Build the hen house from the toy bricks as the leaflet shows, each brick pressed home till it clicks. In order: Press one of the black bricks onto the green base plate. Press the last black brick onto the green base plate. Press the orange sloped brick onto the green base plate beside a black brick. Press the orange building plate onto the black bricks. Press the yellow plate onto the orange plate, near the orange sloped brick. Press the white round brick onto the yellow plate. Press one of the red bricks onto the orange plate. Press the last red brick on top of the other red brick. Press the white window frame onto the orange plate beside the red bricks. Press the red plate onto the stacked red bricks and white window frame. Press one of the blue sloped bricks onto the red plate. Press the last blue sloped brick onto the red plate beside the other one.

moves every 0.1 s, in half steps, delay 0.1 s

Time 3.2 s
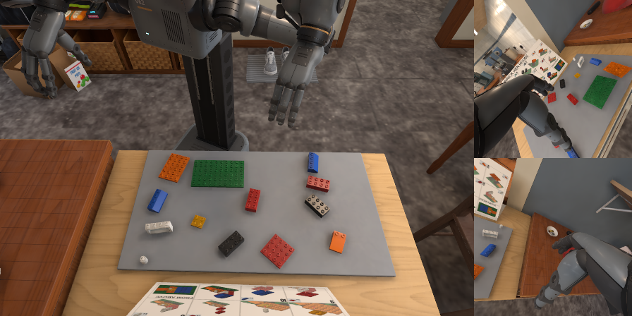C555 R404601385500600500456500410096t517487622i529606624m506607625r482607621e349584459 L531615377499600499544501590096t517513622i529394623m506393625r482393621e567627460

hold
R500496500 L500496500
R500486500e500486500 L500486500e500486500
R500472500e500472500 L500472500e499472502
R499458502e500458500 L499458502e500458500
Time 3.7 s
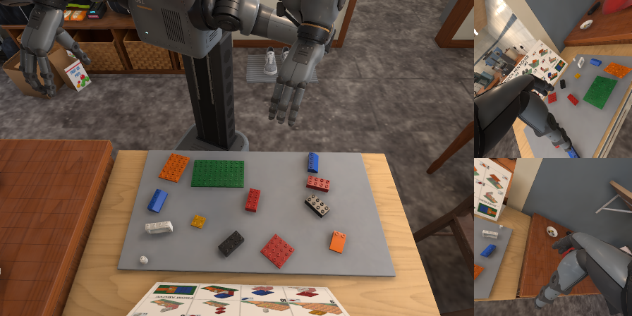C555 R404598385500600500456500410096t517487622i529606624m506607625r482607621e350583459 L531613377499600499544501590096t517513622i529394623m506393625r482393621e567626460

R499450502e502454501 L499450502e500454496
R499450502e502454501 L499450502e500454496
R500452500e502456501 L500452500e499456497
R500456500e500458500 L500456500e500458500
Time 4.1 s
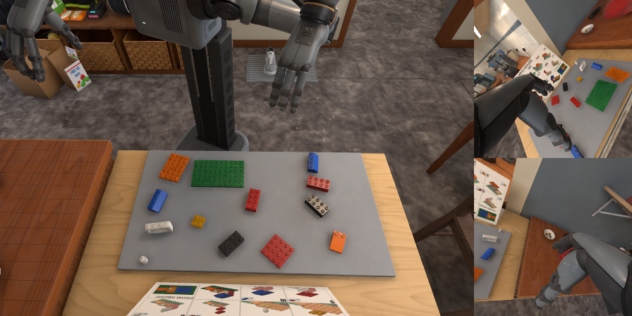C555 R404588386500600500456500410096t517487622i529606624m506607625r482607621e350573459 L531602377499600500544501590096t517513622i529394623m506393625r482393621e567617460

R500458500e500458500 L500458500e500458500
R500460500e500460500 L500460500e500460500
R500460500e500460500 L500460500e500460500
R500462500e500460500 L500462500e499460502
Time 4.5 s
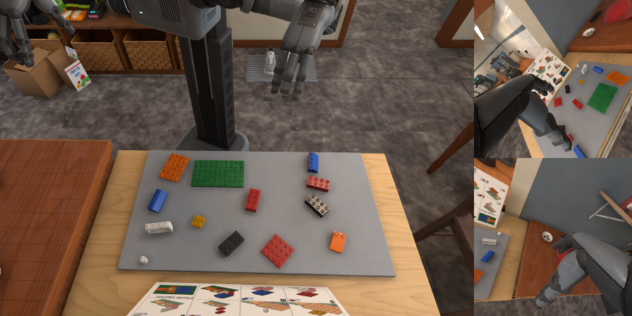C555 R404579385500600500456500410096t517487622i529606624m506607625r482607621e350564459 L531593377499600499544501590096t517513622i529394623m506393625r482393621e567608459

R500458500e500458500 L500458500e500458500
R500460500e500460500 L500460500e500460500
R499462502e500462500 L500460500e500462500
R499466502e498464499 L499466502e500464504
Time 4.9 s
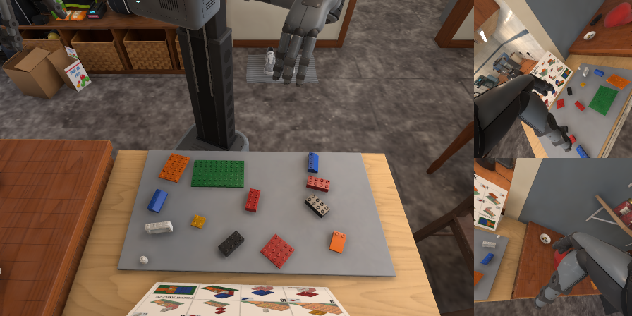C555 R404570385500600500456500410096t517487622i529606624m506607625r482607621e350555459 L531585377499600499544501590096t517513622i529394623m506393625r482393621e567599459

R500474500e497468501 L499474502e498468508
hold
hold
hold
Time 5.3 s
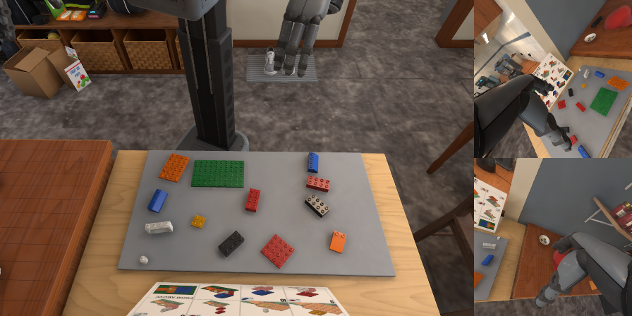C555 R404566386500600500456500410096t517487622i529606624m506607625r482607621e349549459 L531580378499600499544501590096t517513622i529394623m506393625r482393621e567593461

hold
L500498500
hold
B508500500
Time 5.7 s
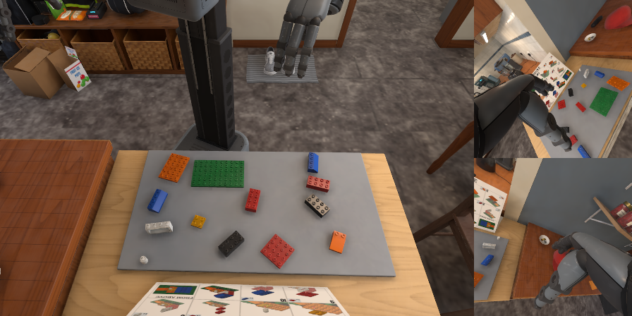C555 R404566385500600500456500410096t517487622i529606624m506607625r482607621e349549459 L531580377499600499544501590096t517513622i529394623m506393625r482393621e567593460

B521500500
B532500500
B532500499
B520500499
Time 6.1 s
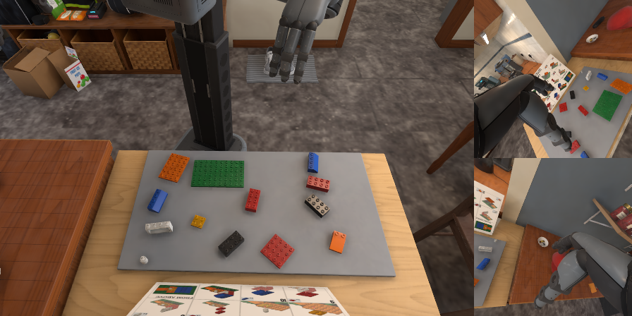C555 R401566378500600500456500410096t517487622i529606623m506607625r482607621e346549452 L528580370499600499544501590096t517513622i529394623m506393625r482393621e564593454

hold
hold
hold
hold
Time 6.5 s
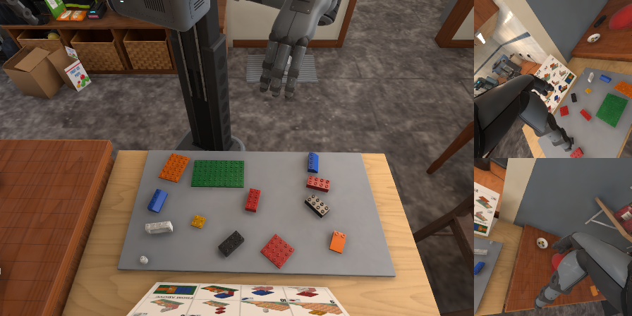C555 R398567373501600501455501411096t517487622i529606623m506607625r482607621e344549448 L525581365499600500545500590096t517513622i529394623m506393625r482393621e561593449

hold
hold
hold
hold
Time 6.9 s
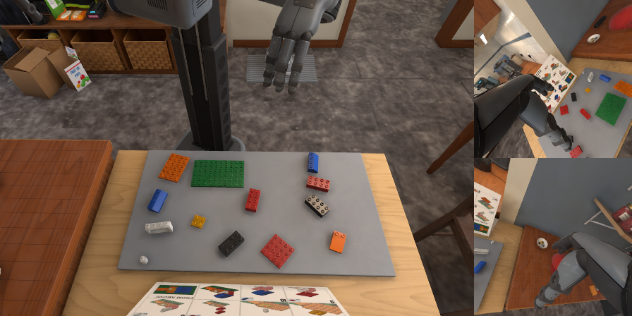C555 R398567373500600500455501410096t517487622i529606623m506607625r482607621e344549448 L525581365499600500544501590096t517513622i529394623m506393625r482393621e561593449

hold
hold
R500500500
Lr501511501
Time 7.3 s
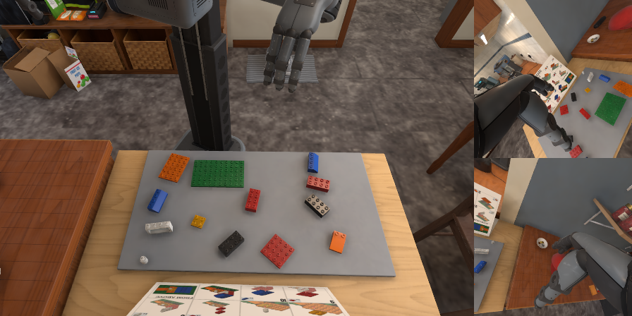C555 R399566375500600500456500410096t517487622i529606623m506607625r482607621e344549448 L526580367499600499544501590096t517513622i529394623m506393625r482393621e561593449

Lr504542495
Lr505563468
Lr504551450
Lr501524457
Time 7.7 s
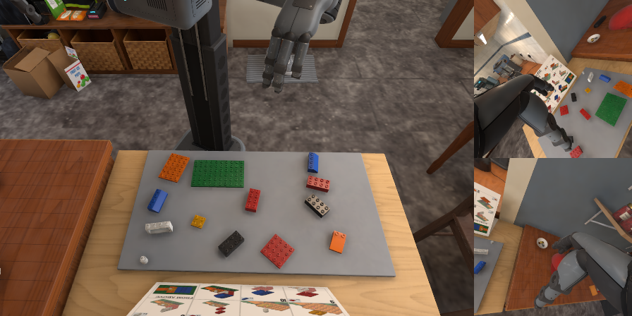C555 R398566374500600500455500410096t517487622i529606623m506607625r482607621e344549448 L525580366499600500544501590096t517513622i529394623m506393625r487449603e561593449

hold
Lr500501493
Lm500501500r500499495
L497506496500498500500t500494502i499506501m500506500
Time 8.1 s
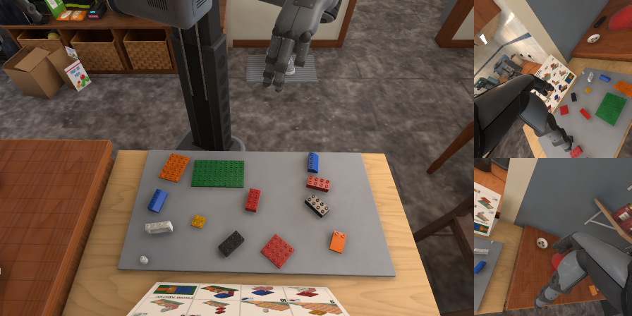C555 R399566374500600500455500410096t517487622i529606623m506607625r482607621e344549448 L526580366499600499544501590096t517513622i529394623m506393625r487461570e561593449

L494516490500492500500t500489502i499511501m500512500
L487536476500484500500t500488501i499511501m500512500
L482558460500474500500t500489500i499512500m500512500
L475576446500468500500t500490500i499512500m500512500
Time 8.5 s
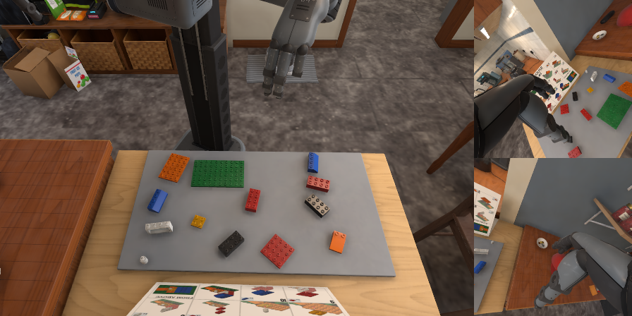C555 R399566374500600500455500410096t517487622i529606623m506607625r482607621e344549448 L524586362499600500537500593079t517501624i528406625m506405625r487460567e561593450

L468588438498462499500t500488500i499511500m500512500
L467592435498458499500t500487500i499511500m500512500
L464596436498458499500t500489500i500505500m500505500e502470472
L464596438498458499500t500497500i500505500m500505500
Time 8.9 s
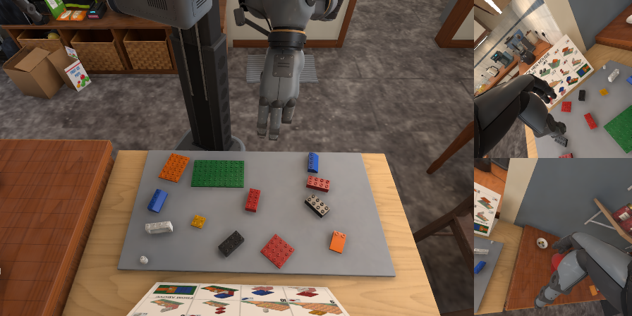C555 R399566374500600500455500410096t517487622i529606623m506607625r482607621e344549448 L518604349500600500509500600051t517487624i527420625m506420625r487460567e562591448

L464598442498458499500t500498500i500503500m500503500
L464598442497460501500t500499500m500502500
L463598444497462501500t501488498i499507499m500506499r500500497
Re500500500 L467590448498464499500t500498500i500502500m500502500r500500499e470452419
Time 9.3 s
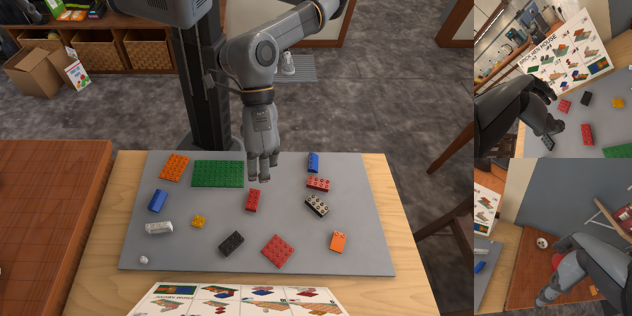C555 R399566374500600500455500410096t517487622i529606623m506607625r482607621e344549448 L510625336500600500479499598044t517484624i526424625m506423625r487460567e560583436

Re500500500 L475578455496468498500i500499500m500499500e468474424
L482570455496470500500m500498500r500500501e464544438
L476578453497466501500r500500501e455604447
L467592448499464502500
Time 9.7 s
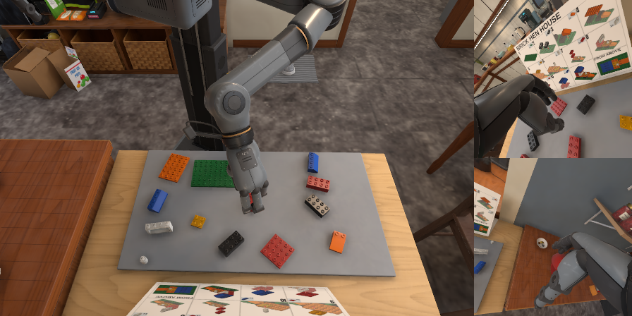C555 R398566374500600500455500410096t517487622i529606623m506607625r482607621e344549448 L505642326500600499456501590041t517482624i526424625m506424624r487460566e554581421

L463596449498466499500
L467592453498468499500
L475572468498476499500
L486550482498486499500
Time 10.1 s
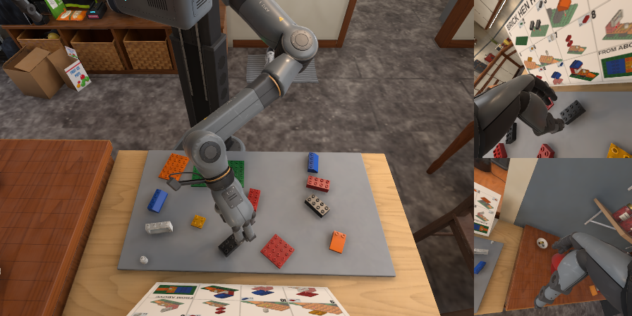C555 R399566374500600500455500410096t517487622i529606623m506607625r482607621e344549448 L499662316500600500436500576041t517482624i526424625m506424624r487460567e539603409

L496530494
L501516498
L503508499
L500504500
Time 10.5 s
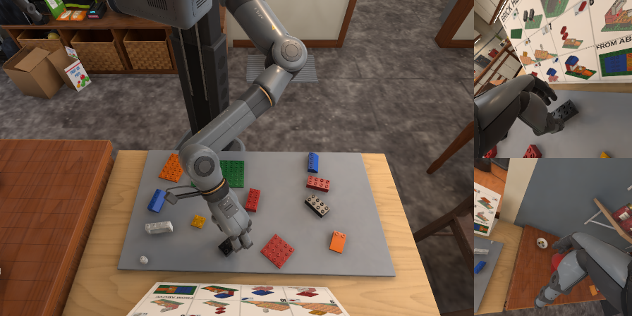C555 R399566374500600500455500410096t517487622i529606623m506607625r482607621e344549448 L498668314500600499433501574041t517482624i526424625m506424624r487460567e533608407

hold
hold
hold
L503510499
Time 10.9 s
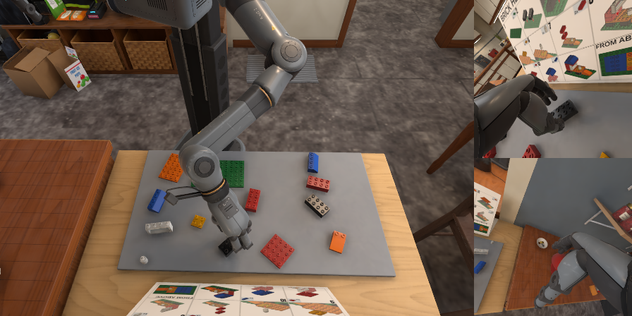C555 R398566374500600500455500410096t517487622i529606623m506607625r482607621e344549448 L497668314500600499433501574041t517482624i526424625m506424624r487460567e533608407

L503524499
L502532501502498501500
L502532501
L500520500
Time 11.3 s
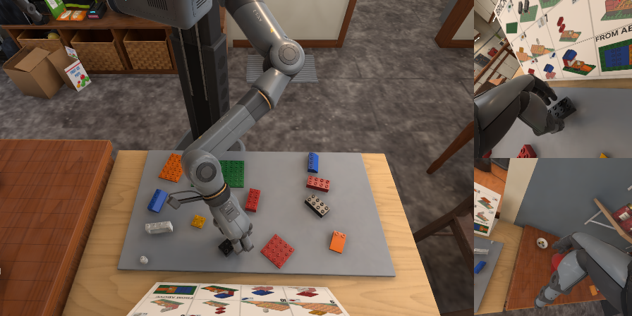C555 R399566374500600500455500410096t517487622i529606623m506607625r482607621e344549448 L498674314500600500432500573041t517482624i526424625m506424624r487460567e532610407

L500510500
L500504500
hold
hold
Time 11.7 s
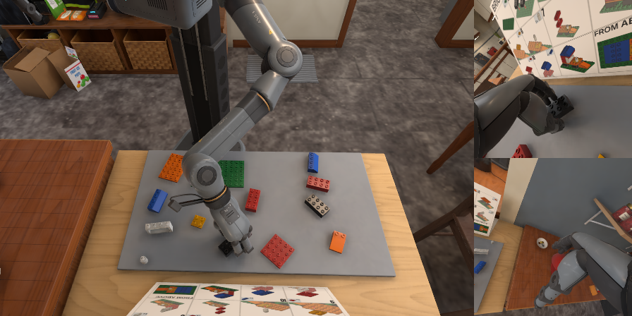C555 R399566374500600500455500410096t517487622i529606623m506607625r482607621e344549448 L498676314500600500432500573041t517482624i526424625m506424624r487460567e531611407

hold
Lt500494500i499506500m500505500
Lt500488500i499511500m500511500
Li499511500m500511501
Lt500492498i500504499m500503499r500500499
Lt502479493i499508497m500507496r500500497
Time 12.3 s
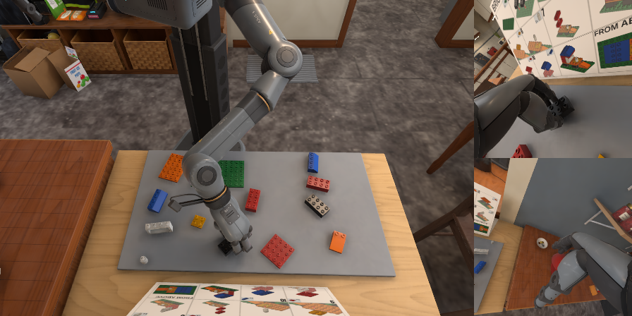C555 R399566374500600500455500410096t517487622i529606623m506607625r482607621e344549448 L498676314500600500432500573028t517476624i525431625m506431625r487460567e531611407

Lt504467487i499514495m500512493
L499496497t504467487i499516495m500515494r500500497
L497490492500502500500t504467487i498519494m500517494r500500497
L495482491r500500497e500488491
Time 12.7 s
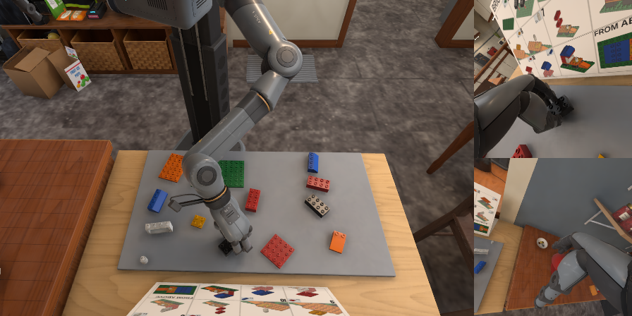C555 R399566374500600500455500410096t517487622i529606623m506607625r482607621e344549448 L498676314500600500432500573025t517473623i526431625m506431624r487460564e531611407

L498474495r500500497
L498476499m500517493r500500497
hold
Lr500499498
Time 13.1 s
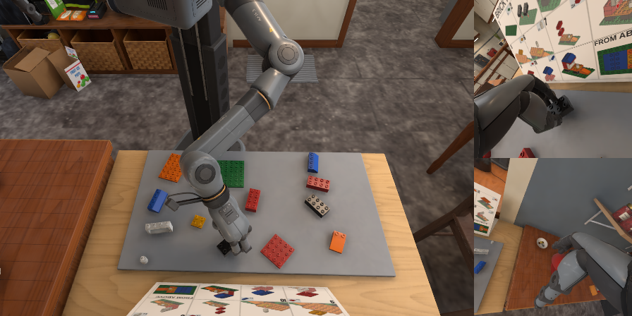C555 R399566374500600500455500410096t517487622i529606623m506607625r482607621e344549448 L497671312500600500433500574025t517473623i526431625m506431624r487459560e532609406

hold
hold
L500498500r500499499e495514506
L498498499e483538516
Le472558526
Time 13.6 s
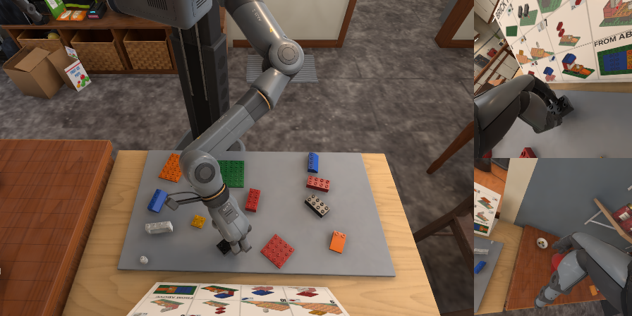C555 R399566374500600500455500410096t517487622i529606623m506607625r482607621e344549448 L497671313500600500433500574025t517473623i526431624m506431624r487458558e531610407

Le465562527
L500500500e458560526
L500498500498500499500e451556527
Le445552527
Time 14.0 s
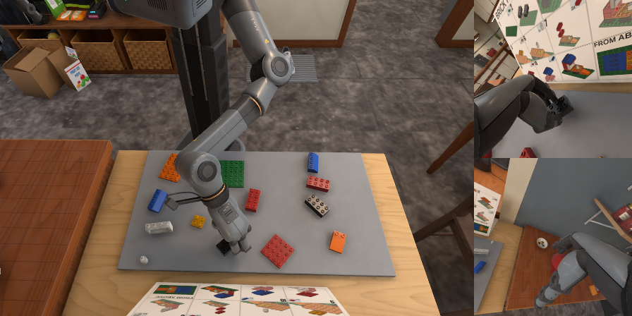C555 R399566374500600500455500410096t517487622i529606623m506607625r482607621e344550448 L497671312500600500433500574025t517473623i526431624m506431624r487458557e524622412

L500500500e440546522
Le437542520
Le438534517
hold
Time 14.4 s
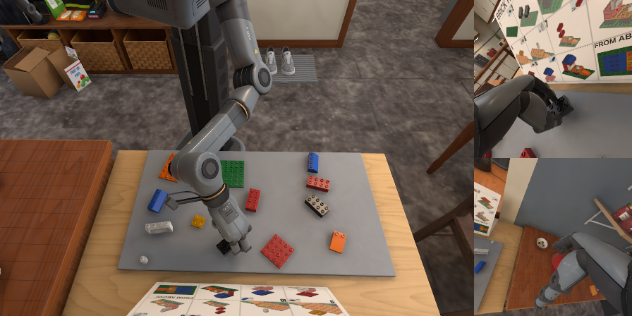C555 R399566374500600500455500410096t517487622i529606623m506607625r482607621e344549448 L498671312500600500433500574025t517473623i526431624m506431624r487458557e511632417

hold
hold
L498498508500506500500
L495496515500516500500
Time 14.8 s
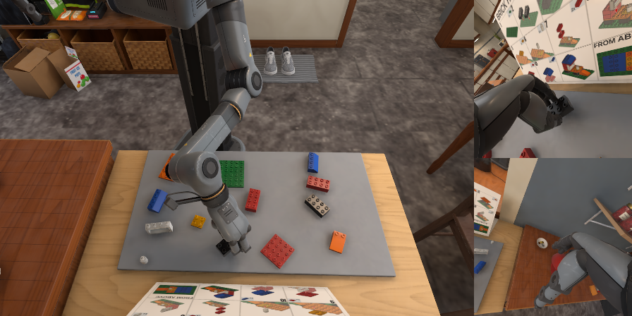C555 R399566374500600500455500410096t517487622i529606623m506607625r482607621e344549448 L497671312500600499433501574025t517473623i526431624m506431624r487458557e507635418

L490492526500532500500
L484490537500546500500
L482488547501554503500
L482488551501558503500
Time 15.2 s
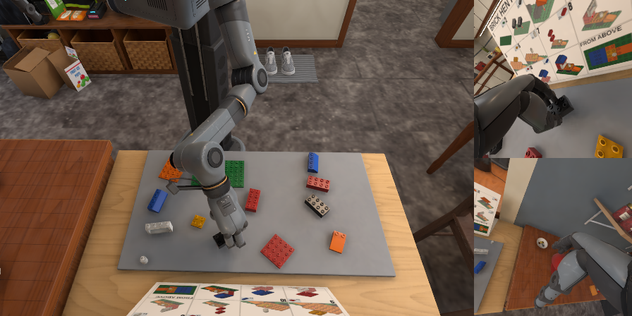C555 R398566374500600500455500410096t517487622i529606623m506607625r482607621e344549448 L495670318501600499451501587025t517473623i526431624m506431624r487458557e513636424

L482488551501562503500
L482490551502562501500
L480494550500562500500
L480496550499562502500
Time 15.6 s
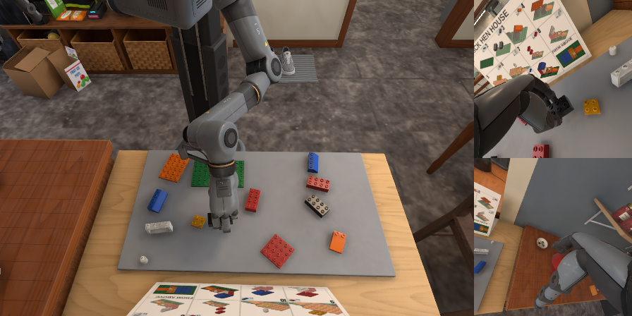C555 R399566374500600500456500410096t517487622i529606623m506607625r482607621e344549448 L491667328500600500493500600025t517473623i526431624m506431624r487458557e524636435

L482498551501562503500
L482500551501560503500
L480500550502562501500
L480500550502562501500
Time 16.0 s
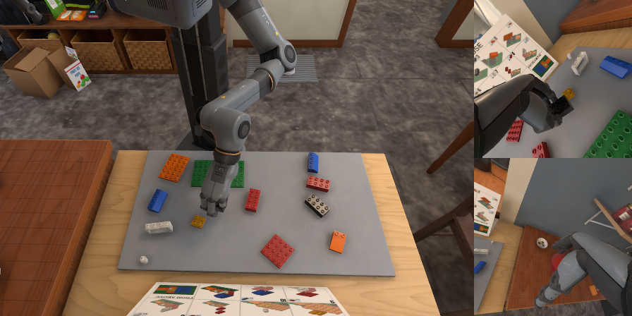C555 R399566374500600500456500410096t517487622i529606623m506607625r482607621e344549448 L487667339499600499538501593025t517473623i526431624m506431624r487458557e535630442

L480498550501562503500
L482498551501562503500
L482500551502562501500
L480498550502562501500e519474489
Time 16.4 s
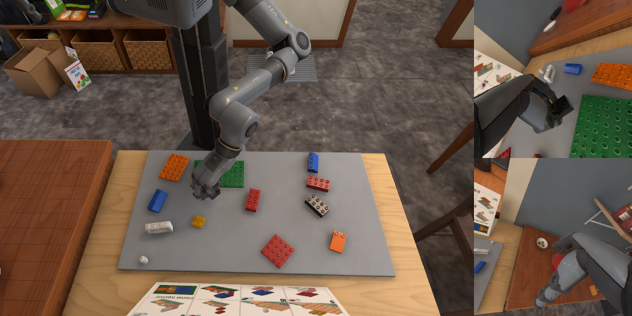C555 R399566374500600500455500410096t517487622i529606623m506607625r482607621e344549448 L482667350499600499575501566025t517473623i526431624m506431624r487458557e544622443

L480498550502562501500
L483500549502562501500
L484504548502558501500
L484510541501550503500
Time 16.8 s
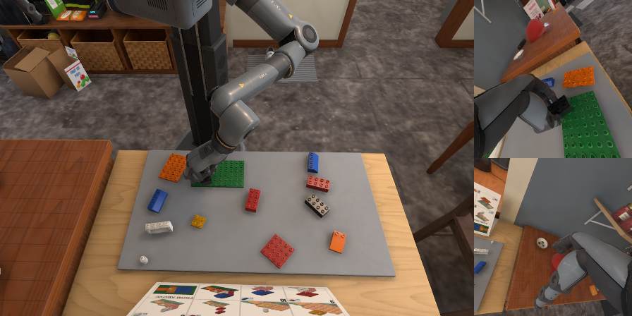C555 R399566374500600500455500410096t517487622i529606623m506607625r482607621e344549448 L478667361499600500597501526025t517473623i526431624m506431624r487458557e548617441

L489518528502536501500
L495522515502520501500
L497518505500508500500
L498512504
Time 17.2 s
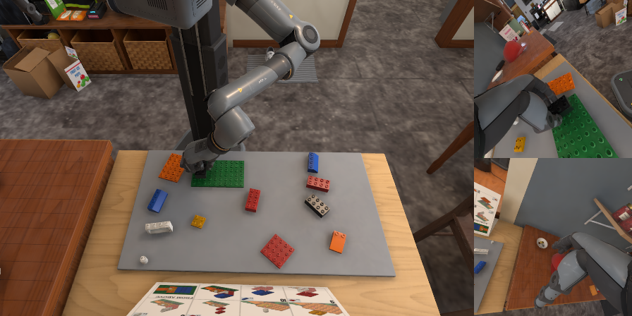C555 R399566374500600500455500410096t517487622i529606623m506607625r482607621e344549448 L475670367498600500600502499025t517473623i526431624m506431624r487458557e548616438

L500506500
hold
L500500500
hold
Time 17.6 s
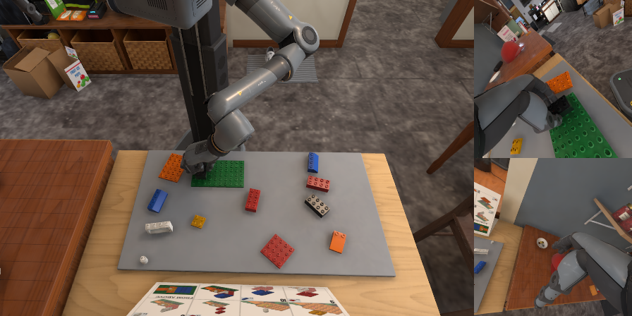C555 R399566374500600500455500410096t517487622i529606623m506607625r482607621e344549448 L475672368498600500600502498025t517473623i526431624m506431624r487458557e547616438

hold
L502502501499500502500
L502506501
L502510501499500502500
L500512500
L500510500
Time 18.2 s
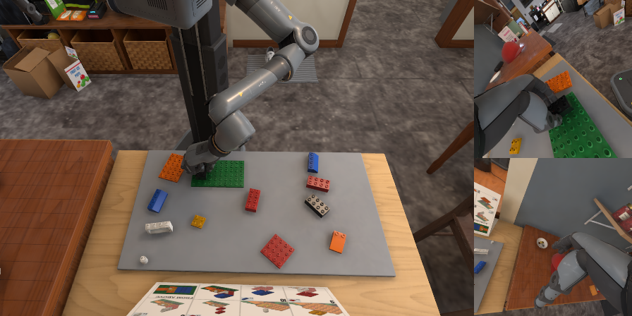C555 R399566374500600500455500410096t517487622i529606623m506607625r482607621e344549448 L475673368497600500600503498025t517473623i526431624m506431624r487458557e547617439

L500506500
hold
hold
hold
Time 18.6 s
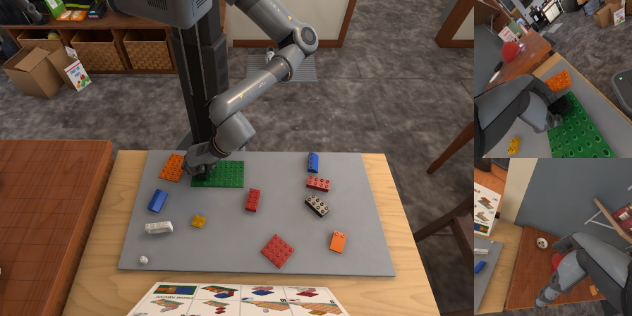C555 R399566374500600500455500410096t517487622i529606623m506607625r482607621e344549448 L475674368497600499600503498025t517473623i526431624m506431624r487458557e547617439

L500514500
L500524500
L501532503
L501540503
L502540501
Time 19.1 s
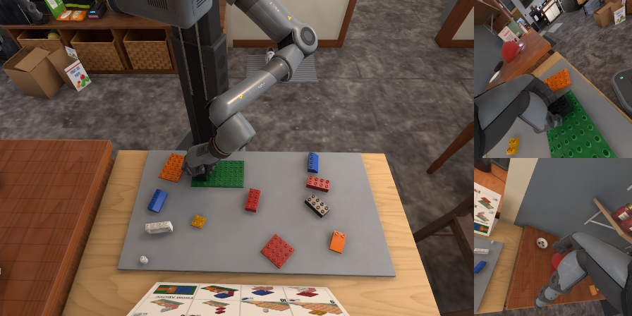C555 R399566375500600500456500410096t517487622i529606623m506607625r482607621e344549448 L475675368497600499600503498025t517473623i525432624m506432623r487458557e547618439

L502542501
hold
L500506491502500501500
hold
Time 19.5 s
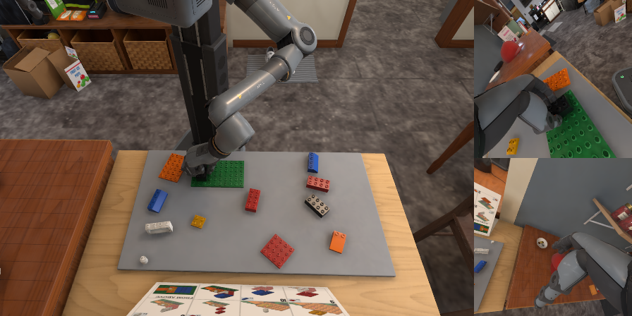C555 R399566376500600500456500410096t517487622i529606623m506607625r482607621e344549448 L475676368497600498600503498025t517474623i525432624m506432623r487458557e546618439

R500502491
hold
hold
hold
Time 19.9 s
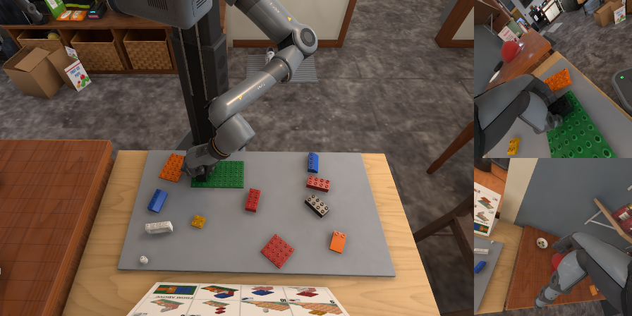C555 R399566375500600500456500410096t517487622i529606623m506607625r482607621e344549448 L475675367497600498600503498025t517474623i525432624m506432623r487458557e546618439

L501506498500500500500
L501504498
L501502498
L502500501
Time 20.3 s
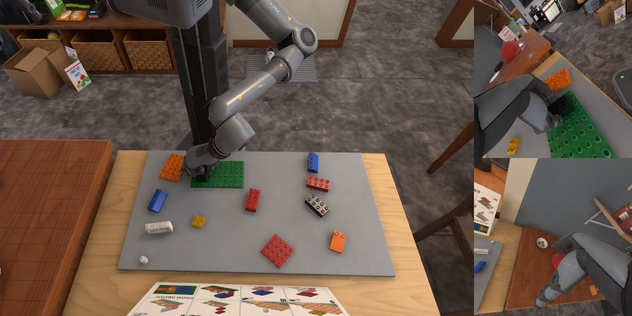C555 R399566374500600500455500410096t517487622i529606623m506607625r482607621e344549448 L475675367497600498600503498025t517474623i525432624m506432623r487458557e547618439

Lt502478493i499510497m500509497
R501500498 Lt500496499i500502499m500502499
Lt500501500i500499500m500499500
Lt500502500i500499500m500499500
